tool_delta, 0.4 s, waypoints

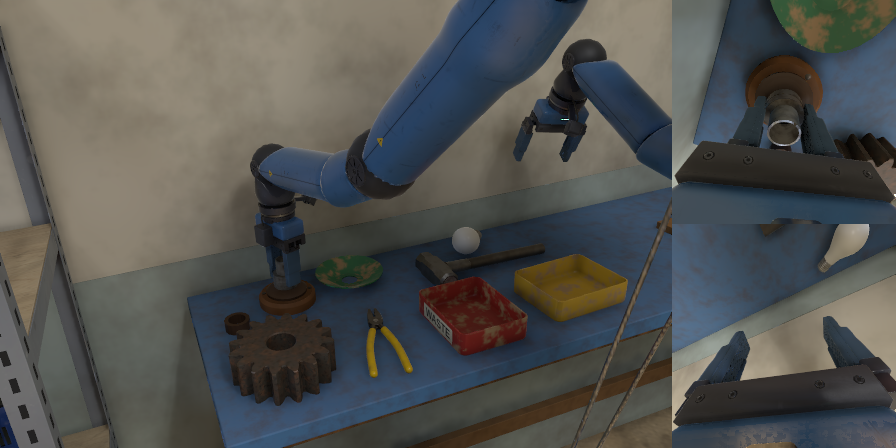R 412 385 1192, -15 91 40, -99 -11 -11, 94. L -135 535 1000, 0 100 0, 64 0 -77, 45. Base. Camera 595, -3 40 92, 100 7 0

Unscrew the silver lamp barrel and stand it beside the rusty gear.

R499501501500500500500 L500501499500500425515 B500500500
